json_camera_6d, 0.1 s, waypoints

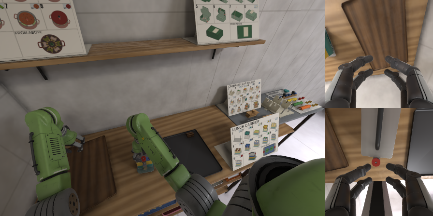R -95 255 644, 0 76 65, 95 -19 23, 33, tips 18 -25 147, 18 25 147, -18 24 147, -18 -25 146. L -456 206 631, -8 66 75, -98 6 -17, 27, tips 18 21 147, 18 -21 147, -18 -22 147, -18 22 147. Base. Camera 1675, 0 -76 -65
{"right": {"position": [-0.095, 0.255, 0.644], "rotation": [-0.299, -0.619, 0.726, 0.954, -0.194, 0.228], "gripper": 0.033, "thumb": [0.018, -0.025, 0.147], "index": [0.018, 0.025, 0.147], "middle": [-0.018, 0.024, 0.147], "ring": [-0.018, -0.025, 0.146]}, "left": {"position": [-0.456, 0.206, 0.631], "rotation": [0.158, 0.752, -0.640, -0.984, 0.065, -0.167], "gripper": 0.027, "thumb": [0.018, 0.021, 0.147], "index": [0.018, -0.021, 0.147], "middle": [-0.018, -0.022, 0.147], "ring": [-0.018, 0.022, 0.147]}, "base": [0.000, 0.000, 0.000]}

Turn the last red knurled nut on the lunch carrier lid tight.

{"right": {"position": [-0.094, 0.257, 0.644], "rotation": [-0.550, -0.536, 0.640, 0.835, -0.354, 0.422], "gripper": 0.034, "thumb": [0.018, -0.025, 0.147], "index": [0.018, 0.024, 0.147], "middle": [-0.018, 0.024, 0.147], "ring": [-0.018, -0.024, 0.146]}, "left": {"position": [-0.456, 0.207, 0.631], "rotation": [0.159, 0.747, -0.645, -0.984, 0.067, -0.165], "gripper": 0.027, "thumb": [0.018, 0.022, 0.147], "index": [0.018, -0.021, 0.147], "middle": [-0.018, -0.022, 0.147], "ring": [-0.018, 0.021, 0.147]}, "base": [0.000, 0.000, 0.001]}
